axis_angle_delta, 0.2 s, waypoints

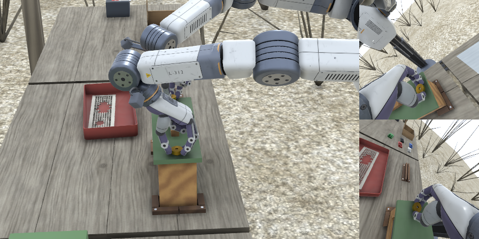R 609 -144 163, 1 -1 -100, -46 -89 0, 18, tips 14 30 124, 24 64 125, 5 63 124, -10 43 56, -22 42 51. L 614 149 163, 0 -1 -100, 100 0 0, 19, tips 15 -30 124, 24 -62 124, 7 -64 125, -10 -43 56, -22 -42 51. Base. Camera 679 1350 850, -5 -89 -45, -100 7 -1

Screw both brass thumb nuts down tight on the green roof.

right position: 0.1 -0.2 0.1; rotation: 0.02 0.05 -1.00 11.3; gripper: 0.5; thumb: 0.6 1.8 -0.6; index: -0.2 -1.0 -0.3; middle: 0.0 -0.5 -0.2; ring: 0.0 0.0 0.0; little: 0.0 0.0 0.0
left position: 0.0 -0.2 0.1; rotation: 0.02 -0.01 -1.00 11.9; gripper: 0.4; thumb: 0.0 -1.8 -0.6; index: -0.1 0.5 -0.1; middle: -0.1 0.9 -0.3; ring: 0.0 0.1 0.0; little: 0.0 0.0 0.0
base: 0.0 -0.1 0.0
